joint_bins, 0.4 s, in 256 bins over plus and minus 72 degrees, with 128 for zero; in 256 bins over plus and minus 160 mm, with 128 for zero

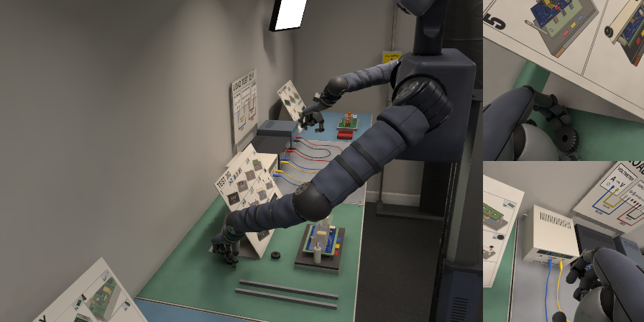R joints 16 83 -28 138 39 -81 83, 411 -359 312, 0 0 -100, 88 -48 0, 24, tips 16 20 106, 16 74 107, 6 43 74, -10 40 66, -21 39 59. L joints 47 27 -80 55 81 -26 -27, 597 146 15, 0 0 -100, -71 70 0, 37, tips 15 -21 125, 24 -72 126, 6 -73 125, -10 -41 66, -21 -39 60. Torso joints 930. Base. Camera 170 1248 822, 30 -88 -36, -95 -30 -5

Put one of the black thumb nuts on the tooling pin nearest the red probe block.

128 128 128 128 128 128 128 64 128 128 128 128 128 128 128 128 128 128 128 128 128 128 128 128 128 128 128 128 128 128 56 128 122 128 128 134 128 128 134 128 128 128 128 128 128 128 128 128 128 128
